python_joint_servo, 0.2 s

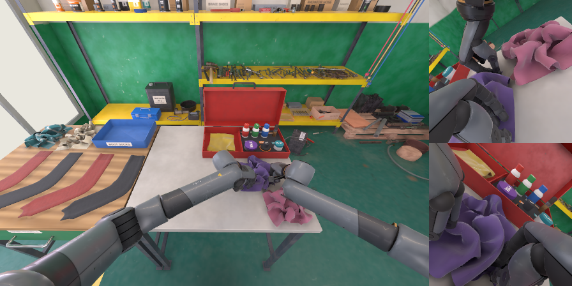R joints 19 60 -47 106 23 -51 58, 570 -271 837, 1 -1 -100, 100 0 1, 0, tips 17 37 123, 24 51 125, 6 51 124, -14 43 56. L joints 41 12 -57 82 42 -56 -2, 537 -135 837, 0 0 -100, -42 91 0, 12, tips 17 -32 124, 25 -61 124, 6 -61 124, -13 -40 67. Torso joints 701. Base. Head 0 42. Camera 132 0 1462, 74 0 -67, 0 -100 0
right.servo_j([0.329, 1.054, -0.820, 1.857, 0.398, -0.892, 1.013])
right.gripper.move(0.000)
right.move_thumb(0.017, 0.037, 0.123)
right.move_index(0.024, 0.051, 0.125)
right.move_middle(0.006, 0.051, 0.124)
right.move_ring(-0.014, 0.043, 0.056)
left.servo_j([0.714, 0.212, -0.991, 1.438, 0.728, -0.977, -0.040])
left.gripper.move(0.012)
left.move_thumb(0.017, -0.032, 0.124)
left.move_index(0.025, -0.061, 0.124)
left.move_middle(0.006, -0.061, 0.124)
left.move_ring(-0.013, -0.040, 0.067)
torso.move(0.701)
base.move(0.000, 0.000, 0.000)
head.move(0.001, 0.734)

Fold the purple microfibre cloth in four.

right.servo_j([0.330, 1.051, -0.823, 1.852, 0.399, -0.892, 1.011])
right.move_thumb(0.022, 0.072, 0.105)
right.move_index(0.022, 0.031, 0.116)
right.move_middle(0.006, 0.035, 0.114)
right.move_ring(-0.013, 0.043, 0.056)
left.servo_j([0.698, 0.230, -0.991, 1.461, 0.725, -0.980, -0.040])
left.move_ring(-0.013, -0.040, 0.066)
head.move(-0.001, 0.734)
